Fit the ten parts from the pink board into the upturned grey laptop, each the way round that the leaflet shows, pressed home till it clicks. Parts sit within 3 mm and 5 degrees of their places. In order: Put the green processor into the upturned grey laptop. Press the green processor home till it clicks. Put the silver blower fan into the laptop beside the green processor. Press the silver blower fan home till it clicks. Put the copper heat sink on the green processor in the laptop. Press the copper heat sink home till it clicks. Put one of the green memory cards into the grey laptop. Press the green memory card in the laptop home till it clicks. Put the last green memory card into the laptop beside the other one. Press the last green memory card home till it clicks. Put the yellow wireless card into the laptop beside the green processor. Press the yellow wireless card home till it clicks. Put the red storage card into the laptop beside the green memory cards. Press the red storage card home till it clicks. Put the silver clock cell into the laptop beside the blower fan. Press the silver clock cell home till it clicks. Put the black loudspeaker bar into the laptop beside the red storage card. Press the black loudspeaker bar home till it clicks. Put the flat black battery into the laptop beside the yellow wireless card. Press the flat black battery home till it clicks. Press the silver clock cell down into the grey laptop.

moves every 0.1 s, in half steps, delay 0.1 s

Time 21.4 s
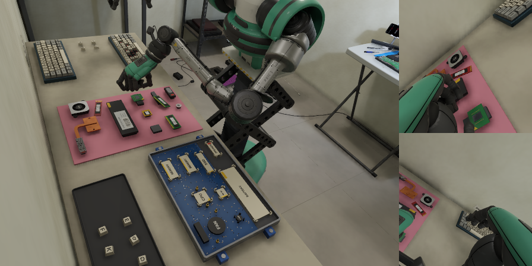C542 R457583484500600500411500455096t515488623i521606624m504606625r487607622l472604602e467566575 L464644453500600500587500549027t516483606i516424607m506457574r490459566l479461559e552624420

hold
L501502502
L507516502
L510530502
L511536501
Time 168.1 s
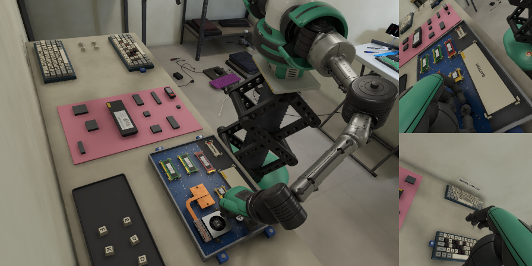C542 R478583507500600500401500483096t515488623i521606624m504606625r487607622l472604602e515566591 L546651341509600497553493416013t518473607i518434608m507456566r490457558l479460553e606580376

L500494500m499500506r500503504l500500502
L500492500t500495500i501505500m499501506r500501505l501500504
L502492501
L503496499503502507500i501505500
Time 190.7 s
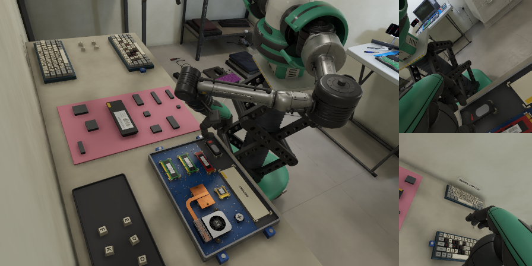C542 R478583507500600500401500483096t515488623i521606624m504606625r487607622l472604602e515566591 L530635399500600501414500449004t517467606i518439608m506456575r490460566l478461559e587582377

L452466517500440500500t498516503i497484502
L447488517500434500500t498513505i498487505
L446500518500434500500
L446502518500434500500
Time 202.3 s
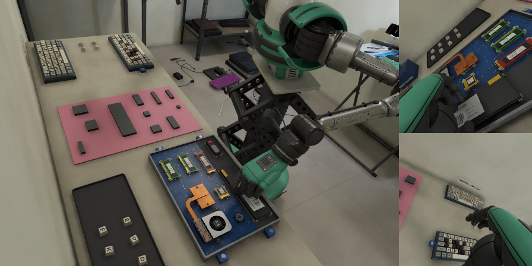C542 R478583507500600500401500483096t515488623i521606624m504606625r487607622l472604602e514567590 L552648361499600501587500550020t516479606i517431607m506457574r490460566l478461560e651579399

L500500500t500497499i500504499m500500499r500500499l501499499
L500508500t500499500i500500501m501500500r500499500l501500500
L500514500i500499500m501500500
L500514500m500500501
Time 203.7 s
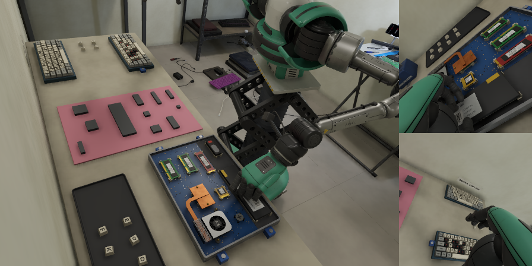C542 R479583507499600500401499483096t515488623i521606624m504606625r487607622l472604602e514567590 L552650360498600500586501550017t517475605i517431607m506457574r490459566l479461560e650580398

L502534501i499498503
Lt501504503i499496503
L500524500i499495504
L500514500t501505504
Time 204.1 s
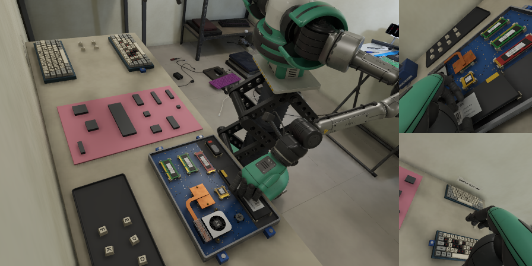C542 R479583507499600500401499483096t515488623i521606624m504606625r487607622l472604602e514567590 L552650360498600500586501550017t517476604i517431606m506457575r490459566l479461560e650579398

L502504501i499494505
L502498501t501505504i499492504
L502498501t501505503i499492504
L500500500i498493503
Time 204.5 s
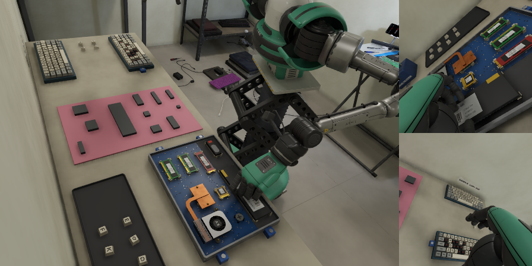C542 R478583507500600500401500483096t515488623i521606624m504606625r487607622l472604602e514567590 L552649361499600501587500550022t517479608i517428608m506457575r490459566l479461560e650579398

Lt500502501
hold
L500500500t499500500i499497501
L500486500t499500499i499498500e505504503
L500466500t500498498e507504507
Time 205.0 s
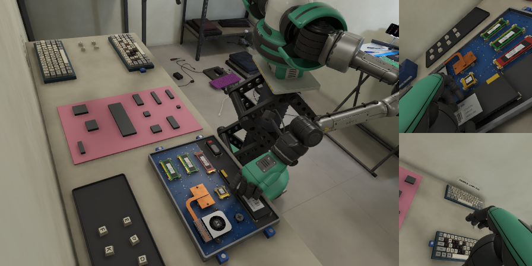C542 R478583507500600500401500483096t515488623i521606624m504606625r487607622l472604602e515567590 L552648361499600501587500550026t517481608i516424610m506457575r490459566l479461560e651579399

L503442502t500498498i500502498e512496512
L510426506t498506502i499495501e517490518
L519416512498500499500t498512510i499490510e524490526
L532418517t499514515i499488515e527492536
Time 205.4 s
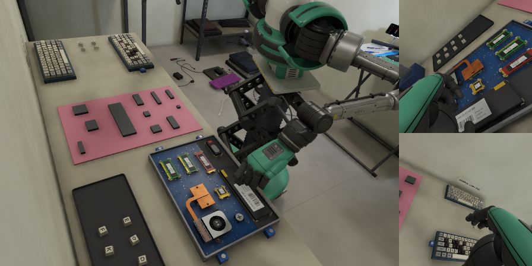C542 R478583507500600500401500483096t515488623i521606624m504606625r487607622l472604602e515566590 L553636361499600500587500550029t516483609i515421611m506457575r490459566l479461560e653578401

L538422521e530496542
L538426521i500497504e527496540
L529442518e520498529
L520460513t500501501
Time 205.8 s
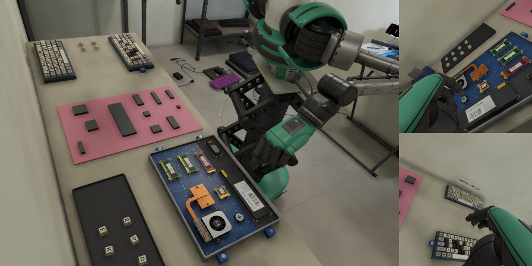C542 R478583507500600500401500483096t515488623i521606624m504606625r487607622l472604602e514567590 L561620366500600499587501550046t515495623i515411624m506457575r490459566l479461560e659577409

L510480506
hold
hold
L500500500
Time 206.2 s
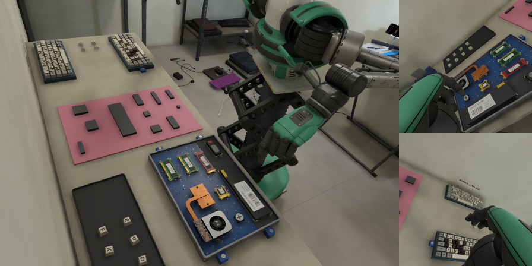C542 R478583507500600500401500483096t515488623i521606624m504606625r487607622l472604602e515566591 L563617367500600500587500550047t515496623i515411624m506457575r490459566l479461560e661577412

hold
hold
L497502493500510500500t500499498i501503496
L491504488500524500500t500495493i501505493
L486508477500540500500i500504493
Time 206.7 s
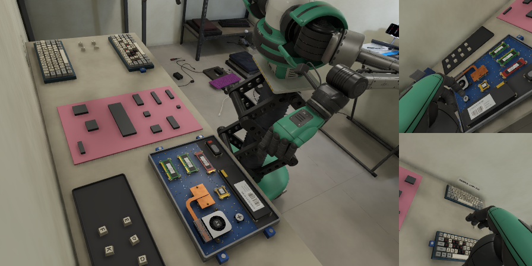C542 R478583507499600500401499483096t515488623i521606624m504606625r487607622l472604602e515566591 L562617366500600500589500546045t515495622i515413621m506457575r490459566l479461560e660577411

L481512470500552500500t500496492i500504492e470524458
L479514466500562500500t500495491i500504492e458528446
L477514465498568499500t500495492i500504493e448524440
L476514462498570499500t501495494i501504496e440514437
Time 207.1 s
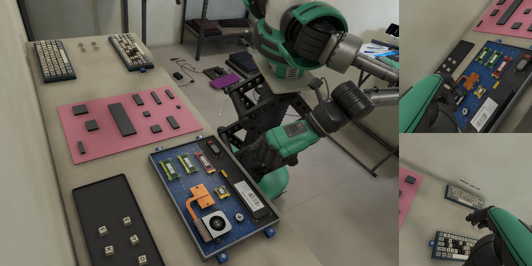C542 R478583506499600500401499483096t515488623i521606624m504606625r487607622l472604602e515566591 L558620359500600500600500502033t516487610i515420610m506457575r490459566l479461560e652582400

L476516462500570500500t501496497i501505498e431510436
L474514463500570500500t501495498i501504499e428508441
L475514464500570500500t500495500i500505500
L476516462498570499500t500495500i500505500
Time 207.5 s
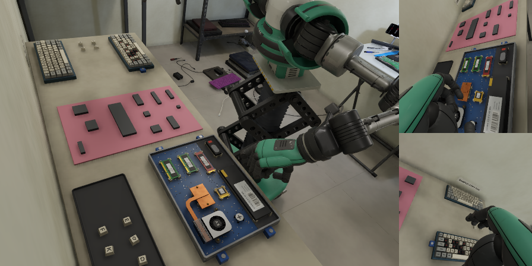C542 R478583507499600500401499483096t515488623i521606624m504606625r487607622l472604602e515566591 L553623352499600500591501460026t517481606i517425608m506457575r490459566l479461560e641584391

L476514462498570499500i500505500
L477522465500568500500i501505500
L478532467500562500500i501505500
L484550473500546500500t501498500i501505500
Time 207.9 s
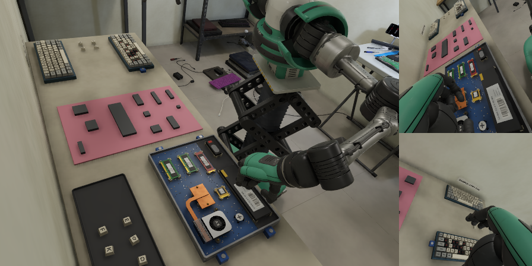C542 R478583507499600500401499483096t515488623i521606624m504606625r487607622l472604602e515566591 L548628344499600501557501418018t517477607i517433608m506457575r490459566l479461560e617580379

L490566482498530499500t501496500i501505500
L496564491498516499500t500496500i500505500
L500550496t500496500i500505500
L503526499t500496500i500505500
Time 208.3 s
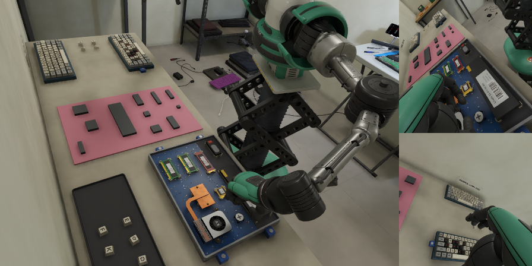C542 R478583507500600500401500483096t515488623i521606624m504606625r487607622l472604602e515566591 L546640341500600501545501410010t517473607i518439608m506457574r490459566l479461560e609580377

Lt500496500i500504500
L500500500t500496500i500503500
L500500500t500496500
Lt500496500i500501500
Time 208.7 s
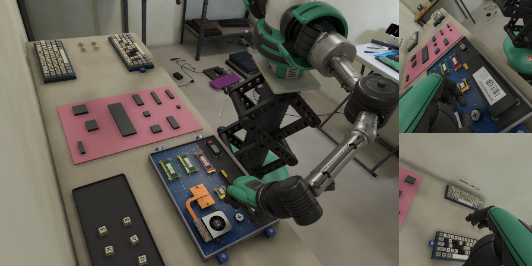C542 R478583507500600500401500483096t515488623i521606624m504606625r487607622l472604602e515566591 L546641341499600500545500411004t517468607i518443608m506457574r490459566l479461560e609580377

Lt500496500
L500504500
L497518498500502500500t501498498i501504498m500500499r500500499l500500499
L495530497t500499500i500501500m500499500r500501500
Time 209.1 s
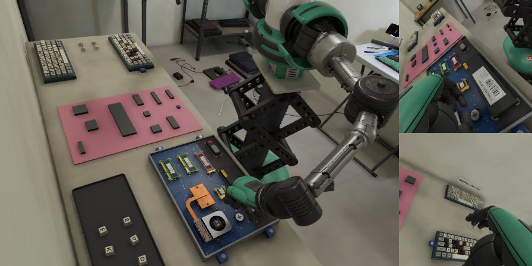C542 R478583507500600500401500483096t515488623i521606624m504606625r487607622l472604602e515566591 L546642341500600500545500411000t517464607i518443608m506457574r490459566l479461560e609580377

L498536496t501498499i501503499m500500499
L499534497t500500501i500498501m500500501
L500526500
L500520500499500502500r500499500
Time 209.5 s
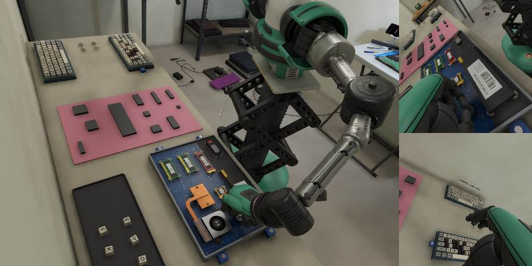C542 R478583506500600500401500483096t515488623i521606624m504606625r487607622l472604602e515566591 L546649340500600500544500410000t518463607i519444608m506457575r490460566l479461559e605580376

L500518500
L500516500
Lt500499500i499500501
L501514498501498498500t500498499i499501500m500500499
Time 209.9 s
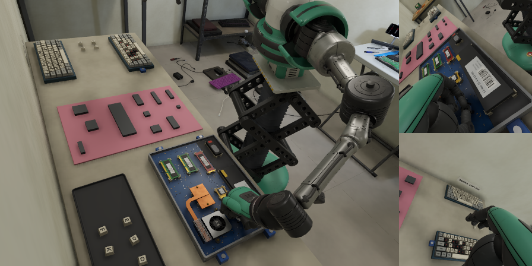C542 R479583507499600500401499483096t515488623i521606624m504606625r487607622l472604602e515566591 L546651341499600500544500410000t518464606i519444607m506456575r490460566l479461559e605581376

L501512498501492498500t501494498i501504499m500500497r500500498l500499499
L501512498500486500500t501490496i501508497r500500497l501500497
L501510498498482499500t501490495i501509496m500500497r500500497l501500497
L502508497498484499500t501494497i501506498m500500497r500500497l501500497
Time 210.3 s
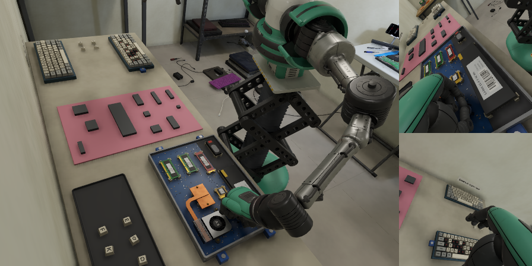C542 R478583507500600500401500483096t515488623i521606624m504606625r487607622l472604602e515566591 L545651341499600500550501413000t518458603i519447604m506457572r490460564l479461557e606581376

L500508496500490500500t501496498i501504499m500500497r500500497
L500506496t500498500i500503501m500500497r500500497l500500498
L503498495t500500501i500501501m500500497r500500497l500500498
L503486495t500501501i500500502m500500497l500499498
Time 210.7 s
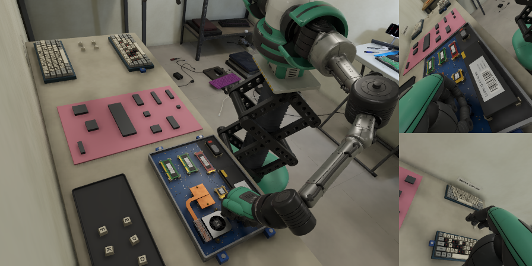C542 R478583507499600500401499483096t515488623i521606624m504606625r487607622l472604602e515566591 L545651341499600500555501417000t518458604i519447605m507456568r490460560l479461554e608580377

L502468497t500504502i499497502m500500499r500499500l500500501
L500454500i499497502m500500506r500500506l500501506
L499452502m500501507
L499460502m500500505
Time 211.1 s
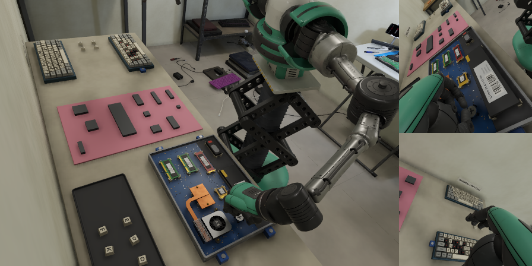C542 R478583506499600500401499483096t515488623i521606624m504606625r487607622l472604602e515566590 L546643340499600500555501417000t518462606i519444608m507457571r490460564l479461558e611580377

L500478500m500500502r500500502
Lm500499502
hold
hold
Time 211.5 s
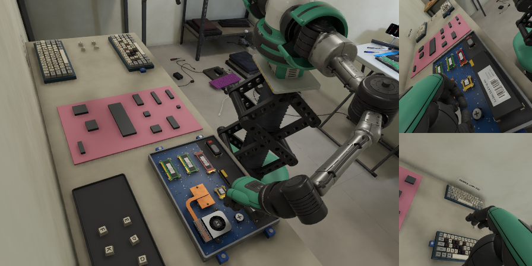C542 R478583507500600500401500483096t515488623i521606624m504606625r487607622l472604602e515566591 L546641340499600500555501417000t518463606i518444608m507456574r490460566l479461559e611580377

hold
hold
L499500502
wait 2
L502480501t500501500i500499500
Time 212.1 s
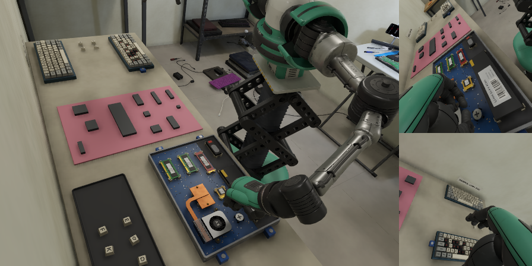C542 R478583507500600500401500483096t515488623i521606624m504606625r487607622l472604602e515566591 L545641341499600500555501417000t518463606i518444608m507456574r490460566l479461559e611580377

L501460506t500507501i499493500
L503438518t499512501i498488500e526504504
L503426533t499516500i498484499e534506507
L506422544t498515502i498484501e537508509
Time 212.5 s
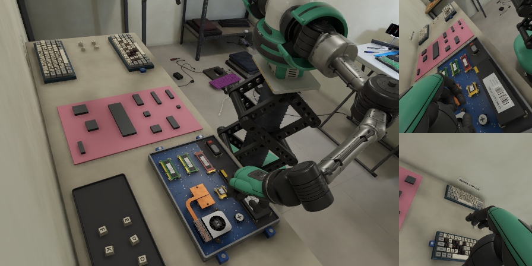C542 R478584507500600500401500483096t515488623i521606624m504606625r487607622l472604602e514567590 L546630344499600500555500417016t517474607i517431608m507456574r490460566l479461559e616580378

L506428548t497517509i498483510
L507446542499500497500t498515515i499488515
L504460531t500511512
L502478515i500496505
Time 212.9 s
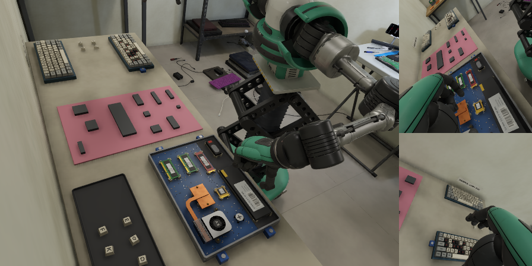C542 R478583507500600500401500483096t515488623i521606624m504606625r487607622l472604602e515567590 L547619352500600499555499417043t515492620i515413621m507456574r490460566l479461559e621581380

L500492504
Lt500501501i500498501
hold
hold
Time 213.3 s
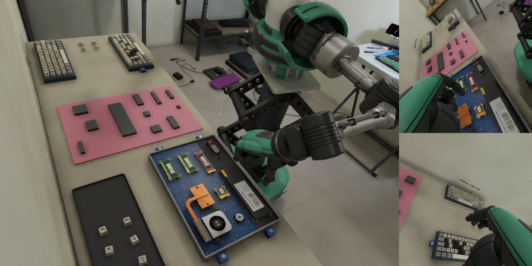C542 R478583506500600500401500483096t515488623i521606624m504606625r487607622l472604602e515567590 L547617353500600499555499417047t516496623i515410624m507456574r490460566l479461559e622581380

hold
hold
hold
hold
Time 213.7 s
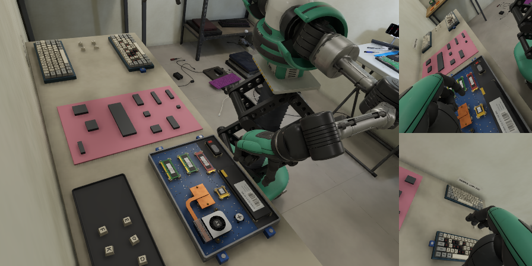C542 R478583507500600500401500483096t515488623i521606624m504606625r487607622l472604602e515567590 L547617353500600500555500417048t515496623i515410624m507456574r490460566l479461559e622581380

hold
hold
hold
hold
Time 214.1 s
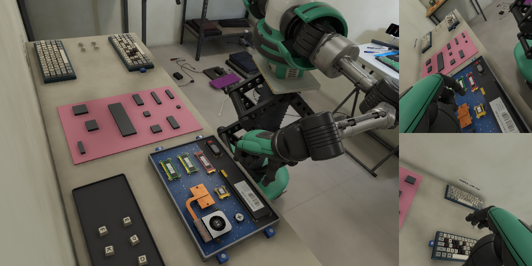C542 R478583507500600500401500483096t515488623i521606624m504606625r487607622l472604602e515567590 L547617353500600500555500417048t515496623i515410624m507456574r490460566l479461559e622581380

done
